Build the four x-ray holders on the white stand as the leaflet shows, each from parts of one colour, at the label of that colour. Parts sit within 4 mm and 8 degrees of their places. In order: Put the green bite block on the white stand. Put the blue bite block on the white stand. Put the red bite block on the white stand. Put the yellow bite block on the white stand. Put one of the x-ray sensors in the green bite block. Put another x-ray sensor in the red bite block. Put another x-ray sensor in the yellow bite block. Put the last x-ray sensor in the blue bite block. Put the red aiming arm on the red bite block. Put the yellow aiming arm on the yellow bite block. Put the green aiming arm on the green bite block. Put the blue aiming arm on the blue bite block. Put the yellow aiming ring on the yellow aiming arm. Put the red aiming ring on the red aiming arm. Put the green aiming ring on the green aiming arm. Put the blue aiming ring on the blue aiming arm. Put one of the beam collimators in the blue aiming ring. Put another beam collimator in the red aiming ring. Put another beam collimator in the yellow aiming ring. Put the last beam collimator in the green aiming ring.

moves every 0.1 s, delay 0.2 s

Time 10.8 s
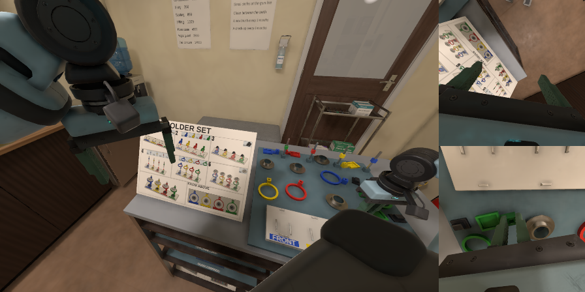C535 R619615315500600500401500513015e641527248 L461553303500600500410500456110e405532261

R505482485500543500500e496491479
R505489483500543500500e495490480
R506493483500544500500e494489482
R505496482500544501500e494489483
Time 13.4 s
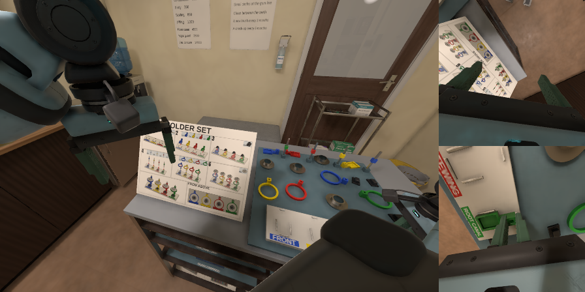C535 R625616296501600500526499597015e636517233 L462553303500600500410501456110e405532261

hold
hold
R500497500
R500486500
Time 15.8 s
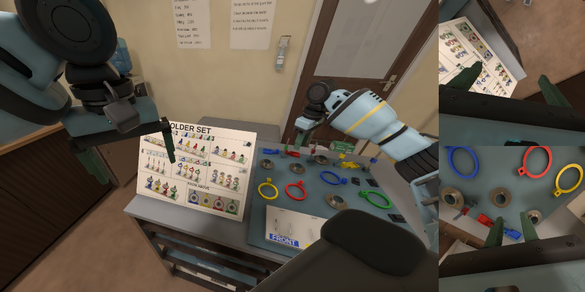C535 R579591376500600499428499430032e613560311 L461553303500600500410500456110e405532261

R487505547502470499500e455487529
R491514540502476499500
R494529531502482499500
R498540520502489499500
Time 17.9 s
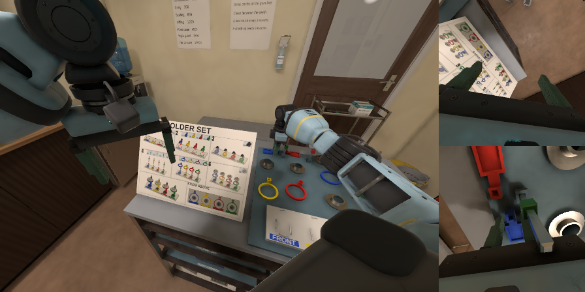C535 R573622401501600500477500403032e585566325 L461553303500600500410500456110e405532261

R500500500500500500477
hold
hold
hold
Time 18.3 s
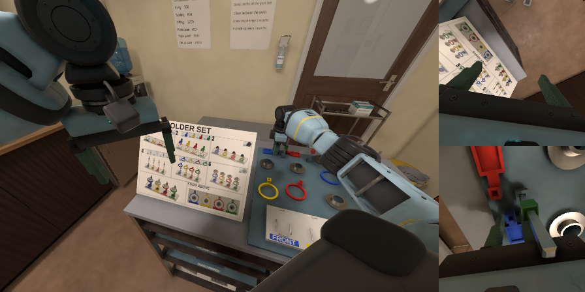C535 R573622401501600500477500403017e585566325 L461553303500600500410500456110e405532261

hold
hold
R500487500
R499475498500499500500
R497473487500495500500
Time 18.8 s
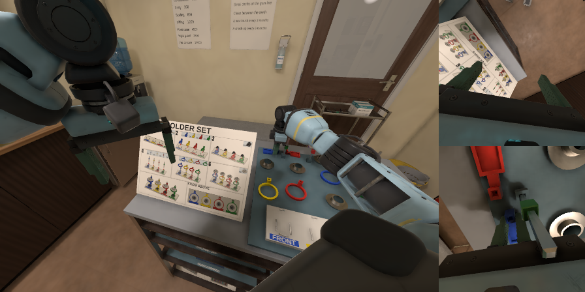C535 R573620401501600500477500403016e586566325 L461553303500600500410500456110e405532261

R494478475500490500500e534498487
R493485465500486500500
R491492458499482500500
R489496453499478500500
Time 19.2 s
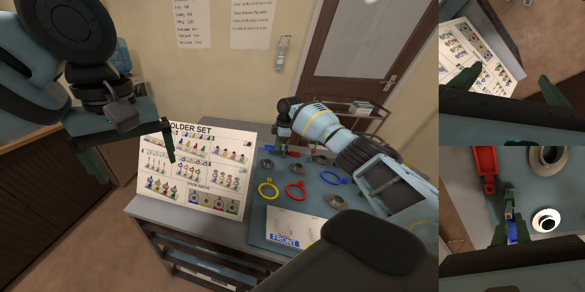C535 R571610391501600501491501400016e599564320 L462553302501600500410500456110e405532261

R488497449499474501500
R488498448499472501500
R488500448499471500500
R487501448499469500500
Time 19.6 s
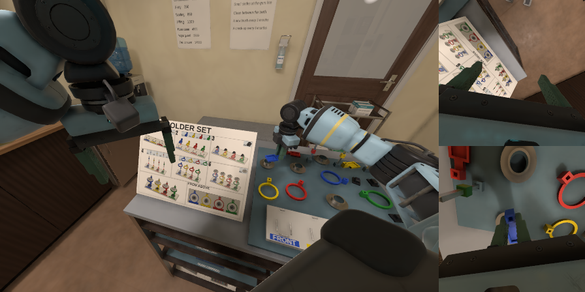C535 R566608370501600501528501404016e614563310 L462553303501600500410501456110e405532261

R487501448499469500500
R487501447499469501500
R488502448498470501500
R488504448498472500500
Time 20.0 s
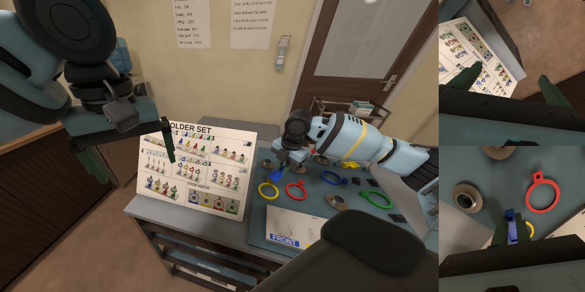C535 R560609347501600501568501427016e623559302 L462553302501600500410501456110e405532261

R487505448499473500500
R488506451499476500500
R490508457499481500500
R492509466499487501500
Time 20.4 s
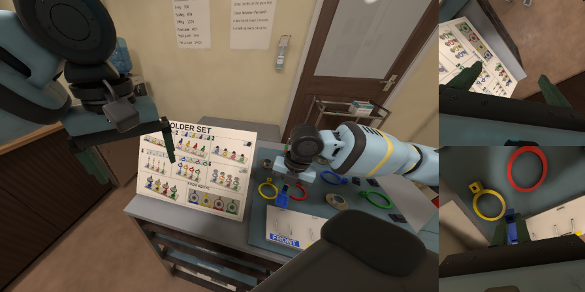C535 R555610325501600501592499460016e627556298 L462553303501600500410501456110e405532261

R495511480499492501500
R497510490500496500500
R499505496500498500500
hold
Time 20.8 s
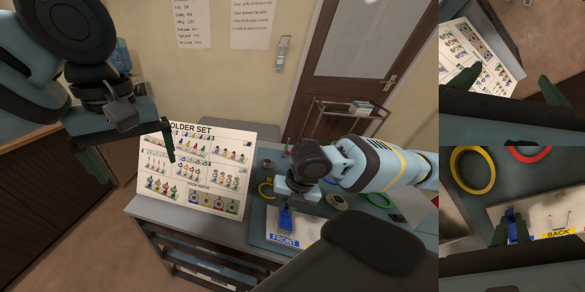C535 R552615314500600500596500473016e627557297 L462553302500600500410500456110e405532261

R500500500
hold
R499501500
R499503500500501500500
R500505500
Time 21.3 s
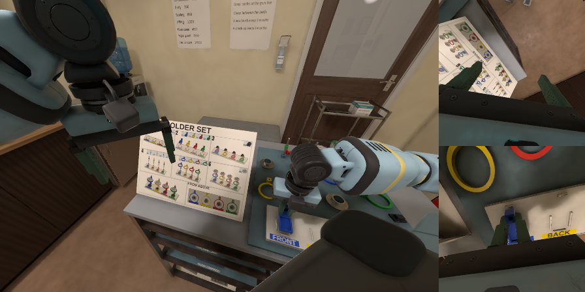C535 R552615314500600500597500474016e627557297 L462553302500600500410500456110e405532261

R500506500
R500506500
R500505500
R500503500
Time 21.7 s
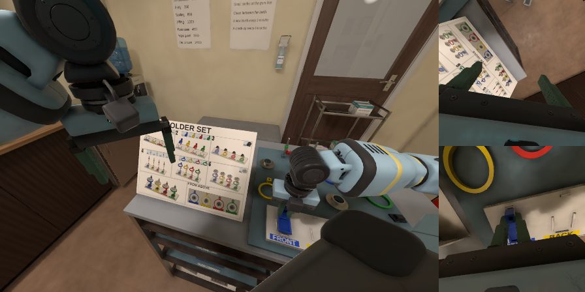C535 R552618314500600500596500473016e627558297 L462553302500600500410500456110e405532261

R500503500499500500500
hold
hold
hold
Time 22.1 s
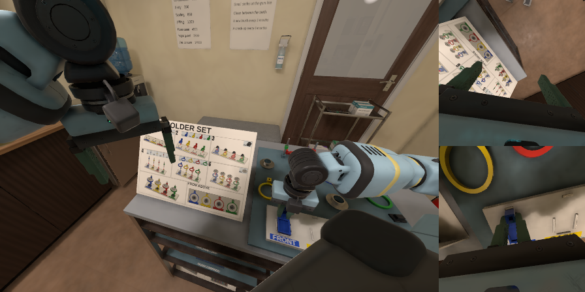C535 R552618314500600499596500473016e627558297 L462553302500600500410500456110e405532261

R500500501500500500510
hold
hold
hold
R500495500
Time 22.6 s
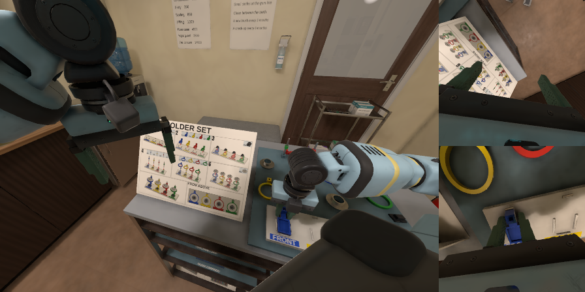C535 R552618314500600499596500473026e627558297 L462553302500600500410500456110e405532261

R500483500
R501470503500504500500
R504460508500513500500
R508458518500523500506
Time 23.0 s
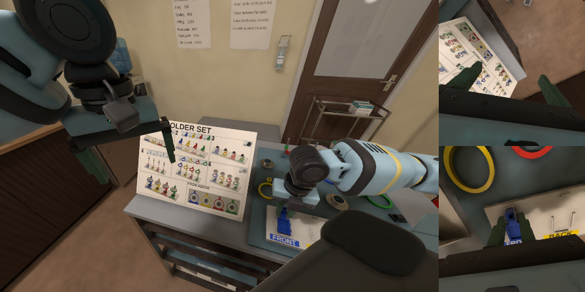C535 R552613314500600499596500472026e627556297 L462553302500600500410500456110e405532261

R512463529500532500500e499490501
R514471537500537500500e499493502
R516478540500540500500
R516483539499541500500
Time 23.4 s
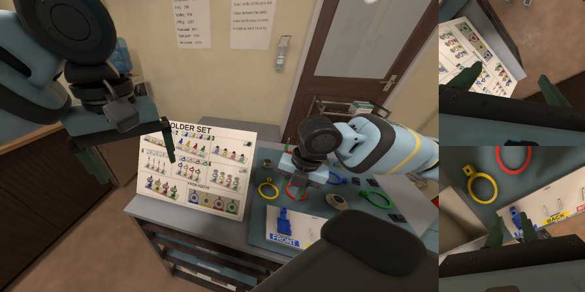C535 R556596324500600500578500437032e627552297 L462553303500600500410500456110e405532261

R515486539500542500500
R515490538500542499500
R515492537500541499500
R514493537501541500500
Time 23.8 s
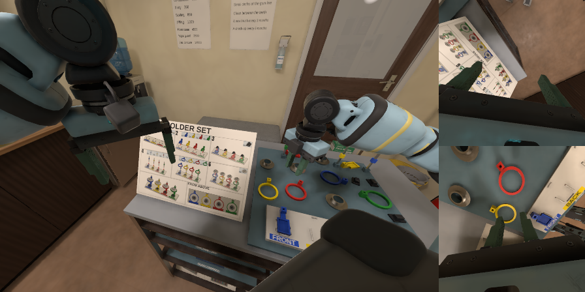C535 R563589342499600499524500403032e624554301 L461553303500600500410500456110e405532261

R514494537501542500500
R515496537500542499500
R514498537500541499500e486501514
R514499537500541499500
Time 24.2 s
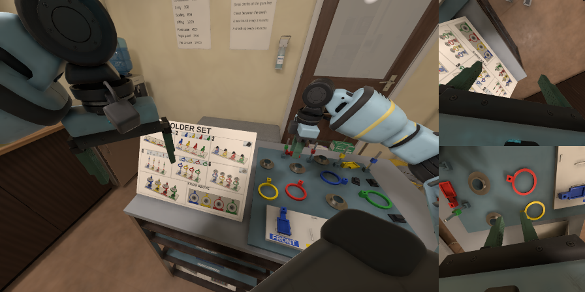C535 R570586358499600500461499408032e619556306 L461553303500600500410500456110e405532261

R515499539501541500500
R516501540501541500500
R516503541501542499500
R516506542500540499500
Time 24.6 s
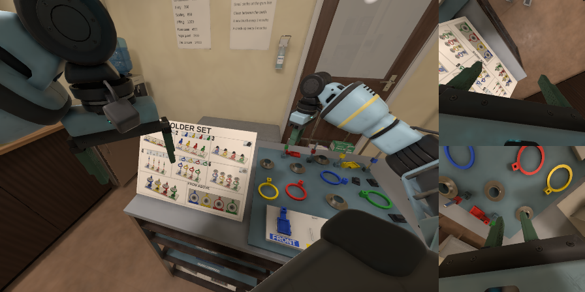C535 R577585375499600500414499449032e611557313 L461553303500600500410500456110e405532261

R515510541500535499500
R514514538501531499500
R511524530501526499500
R508536523501520499500
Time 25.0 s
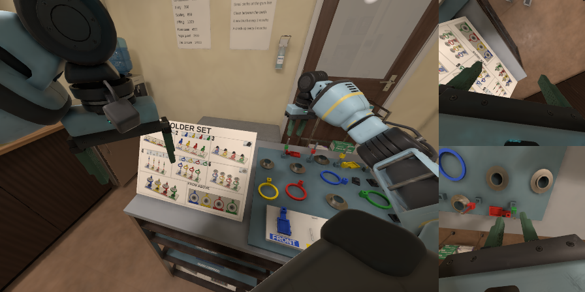C535 R584589393500600499400500505032e597555322 L462553303500600500410500456110e405532261

R505543513501511499500
R502542505
R501534502
R500526501501500500500
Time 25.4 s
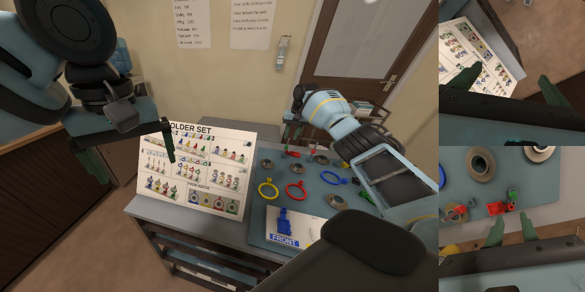C535 R587604400500600499405501530032e591560324 L462553303500600500410500456110e405532261

R500514500
hold
hold
R500500500
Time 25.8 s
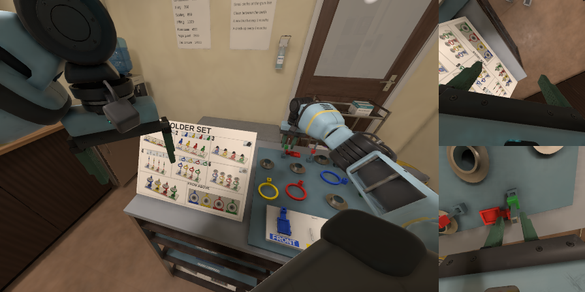C535 R587614401500600500405500530032e591563324 L462553303500600500410500456110e405532261

hold
R500503500
R501507500
R501510500
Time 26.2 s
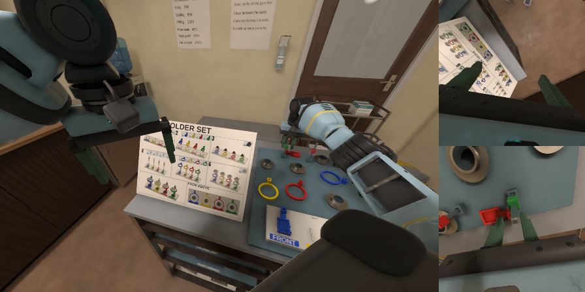C535 R587614401500600500405500530032e591563324 L462553303500600500410500456110e405532261

R500511500
R500510500
R500507500
R500504500
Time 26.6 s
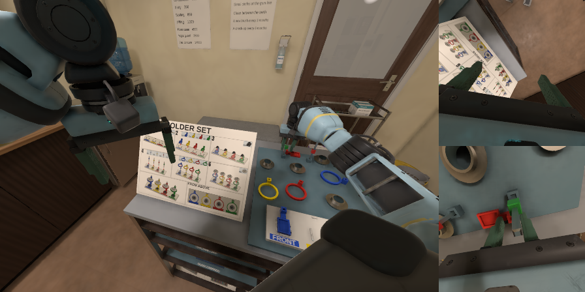C535 R587619401500600500405500530032e591565324 L461553303500600500410500456110e405532261

hold
hold
R500500500500501499477
hold
R500500500500500500500
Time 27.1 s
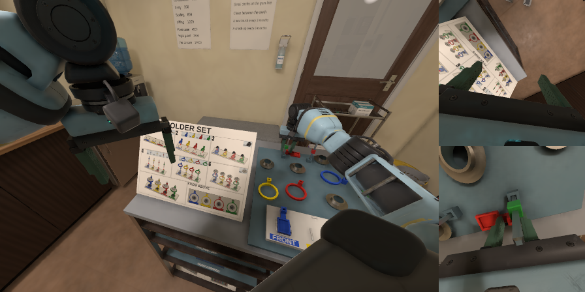C535 R587620401500600500405500530032e590566324 L461553303500600500410500456110e405532261

hold
hold
hold
hold
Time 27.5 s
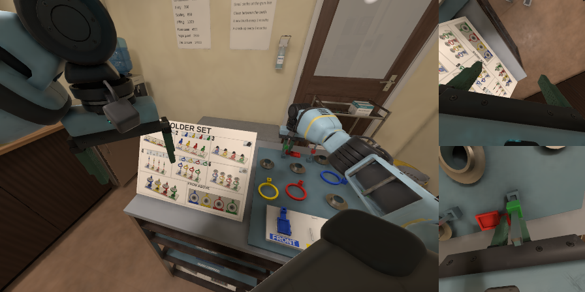C535 R588620401501600500405501530015e590566324 L462553303500600500410500456110e405532261

hold
R500486500
R500470500e505486500
R500457499e505480501
R500452498500500500500e503480501
R500451493500502500500e509483497
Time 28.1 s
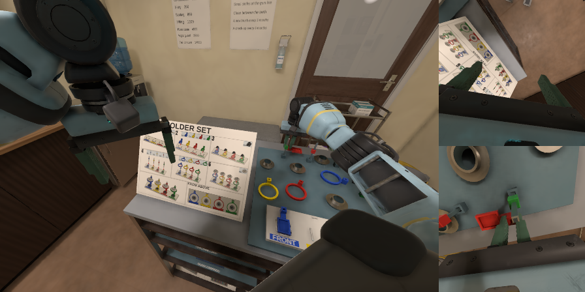C535 R588608401501600500405501531015e592561324 L461553303500600500410500456110e405532261

R502455485500506500500e518488493
R504469473500510500500e531498485
R506481463499513500500
R507489456499516501500
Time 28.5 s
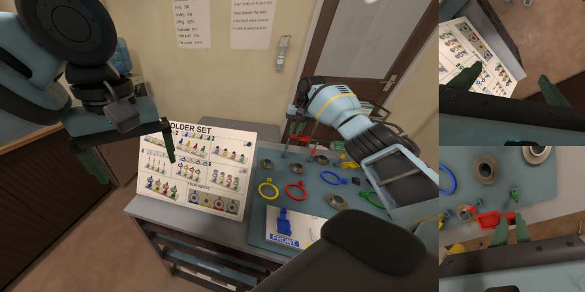C535 R588590394501600502408500539015e601556320 L461553303501600500410501456110e406532261

R507492450499520501500
R508496447499522500500
R508499447499523501500
R508501447499525501500
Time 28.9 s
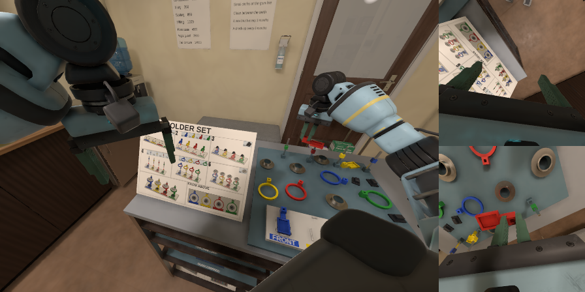C535 R591586373502600502422500563015e620556306 L461553303501600500410501456110e405532261

R507503447499525501500
R506505447499525501500e528463451
R506507448499526501500
R507510449499526501500
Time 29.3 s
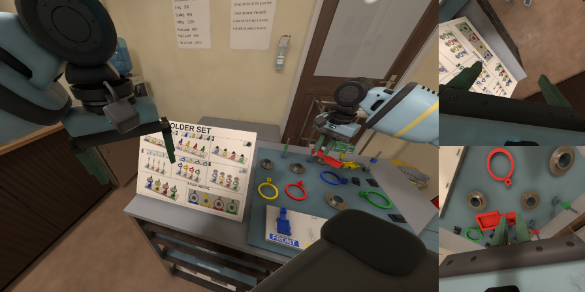C535 R594587350502600501451500587015e635542285 L461553303501600500410501456110e405532261

R508512448499525501500
R508514449500524501500
R507516450500523501500e504478452
R506521453500522501500
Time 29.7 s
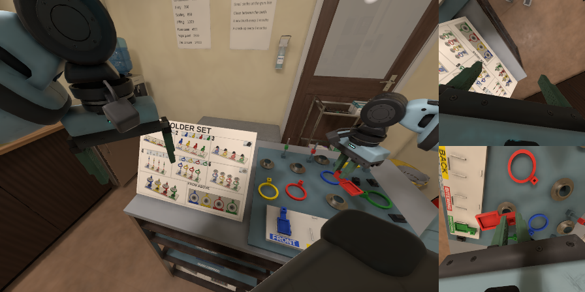C535 R597592327501600501487499599015e640527263 L461553303501600500410501456110e405532261

R507526456500520501500
R506530463499516500500
R504531473499512500500e499496485
R503528484500508500500
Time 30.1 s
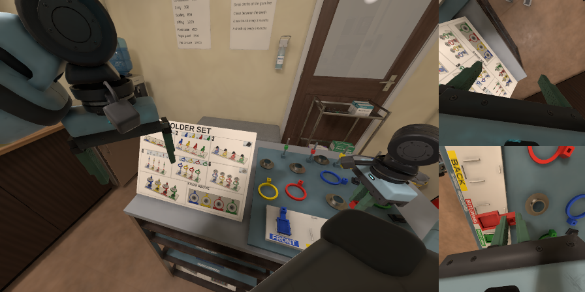C535 R600603308500600501517499599015e639521247 L461553303501600500410501456110e405532261

R501522493500505500500
R501514498
hold
R500500500
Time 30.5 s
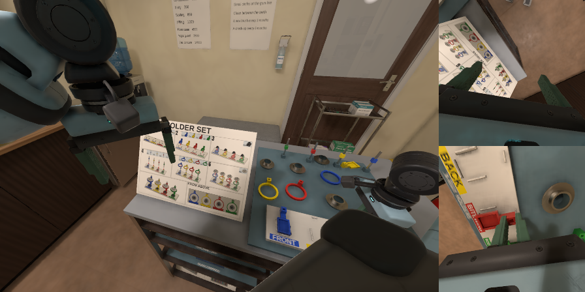C535 R601613303500600500526500597015e639521247 L461553303500600500410500456110e405532261

hold
hold
R500502500
R500504500500501500500
R500505500
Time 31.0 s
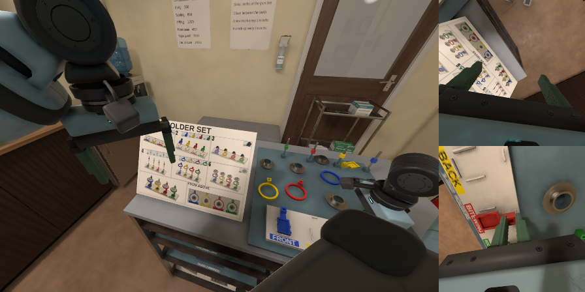C535 R601613303500600500525500597015e639521247 L461553303500600500410500456110e405532261

R500506500
R500506500
R500504500
R500503500
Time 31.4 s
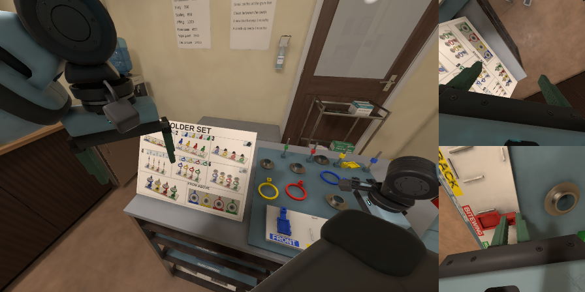C535 R601615303500600500526500596015e639522248 L462553303500600500410500456110e405532261

hold
hold
R500501500500500500511
hold
hold
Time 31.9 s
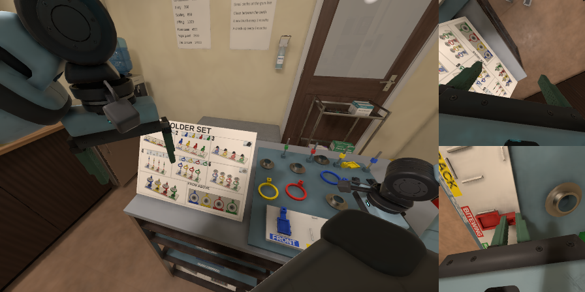C535 R601616303500600500526500596015e639522249 L462553303500600500410500456110e405532261

hold
R500497500
R501486501
R504478506501499500500
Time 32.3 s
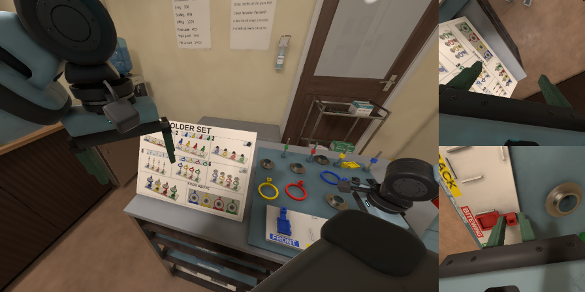C535 R601616302500600500526500596026e639522249 L461553303500600500410500456110e405532261

R515481520500497500500e501502498
R526487534500496500526e503509510
R530493542500494501500e503511518
R530496543500493500500e503512523
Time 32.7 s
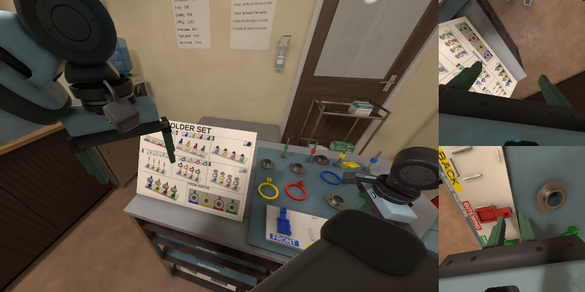C535 R606608309500600500524499597026e640522248 L462553303501600500410501456110e406532261

R530497542500493500500e502514525
R531498542500493500500
R531500542500492499500
R532500543501492499500
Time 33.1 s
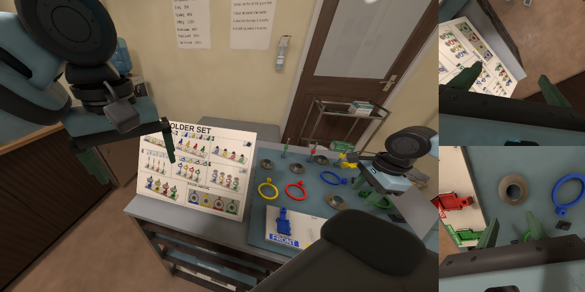C535 R619607327500600500513500599052e640528259 L461553303500600500410501456110e405532261

R532501543501492499500
R531502543500492499500
R531503543500492499500
R531504542501493499500
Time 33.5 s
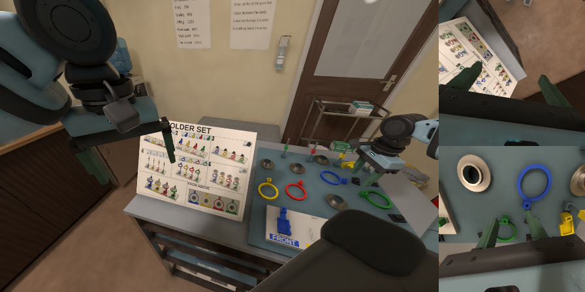C535 R633607346500600500501500600052e639536273 L461553303500600500410501456110e405532261

R528505538501494499500
R526505535501495499500
R522506530501496499500
R517508524501497499500
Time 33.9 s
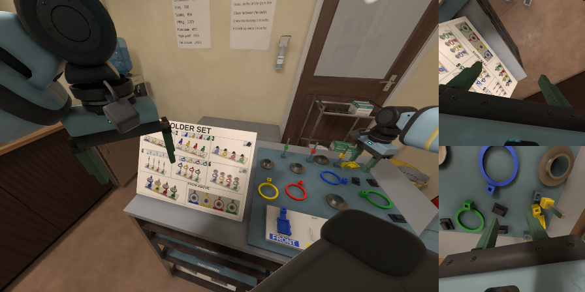C535 R646608364500600500491500600052e632549290 L461553303500600500410500456110e405532261

R515508520500497499500
R512509516
R506514509
R503514504
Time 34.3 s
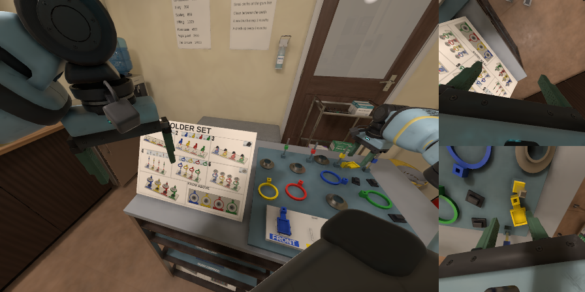C535 R654611374499600500486500599052e620556306 L461553303500600500410500456110e405532261

R502508501
hold
hold
hold
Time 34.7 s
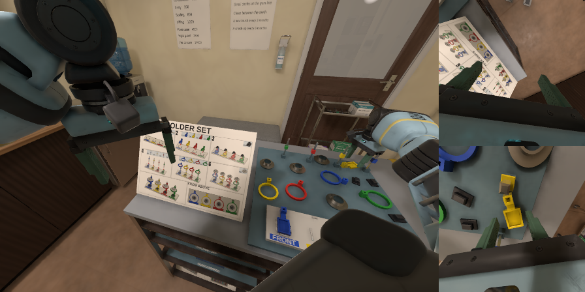C535 R655616375500600500486500599052e618558307 L461553303500600500410500456110e405532261

R500504501500499499500
R500507502
R499510502
R500511501
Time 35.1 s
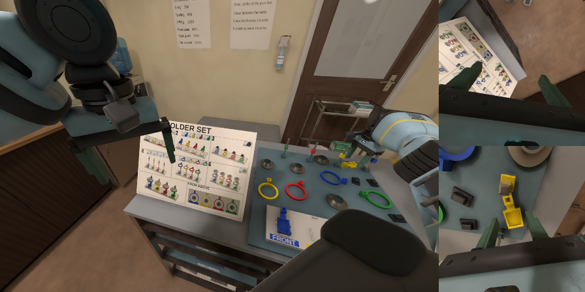C535 R655617375501600500485500599052e617558308 L461553303500600500410500456110e405532261

R500510499
R500507500
hold
R499501501
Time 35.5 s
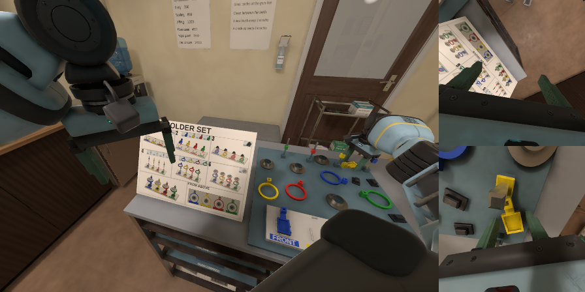C535 R655621375501600500485500599052e616560309 L461553303500600500410500456110e405532261

hold
R500501499500500500476
hold
hold
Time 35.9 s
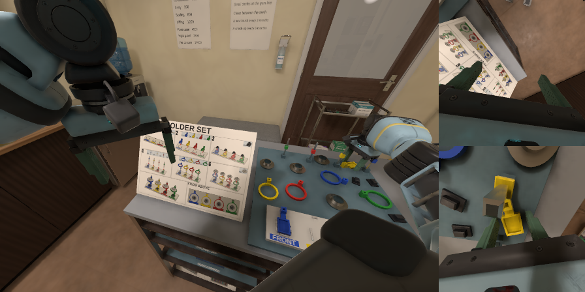C535 R655622376501600500485500599052e616560309 L461553303500600500410500456110e405532261

hold
hold
hold
R500479500500500500490
R500458500
